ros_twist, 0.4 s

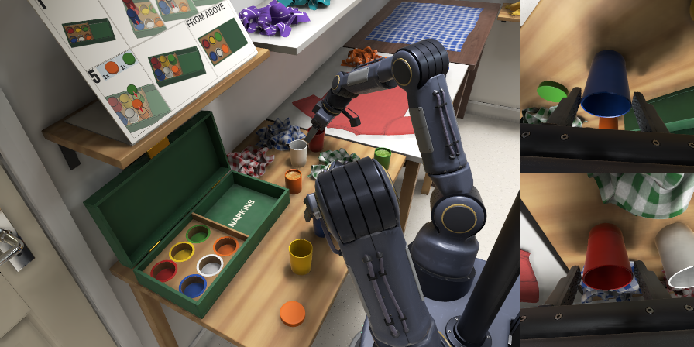R 526 -457 62, 47 -3 -88, 8 100 1, 70. L 360 -121 61, 33 -33 -88, 70 71 0, 67. Base. Camera 94 556 802, 42 -65 -64, -87 -49 -8

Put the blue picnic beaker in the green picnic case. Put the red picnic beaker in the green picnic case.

right_twist: {linear: {x: 0.001, y: 0.000, z: 0.000}, angular: {x: 0.00, y: 0.00, z: 0.00}}
right_gripper: {position: 0.066}
left_twist: {linear: {x: -0.002, y: -0.001, z: 0.002}, angular: {x: 0.00, y: 0.00, z: 0.00}}
left_gripper: {position: 0.061}
cmd_vel: {linear: {x: 0.000, y: 0.000}, angular: {z: 0.000}}
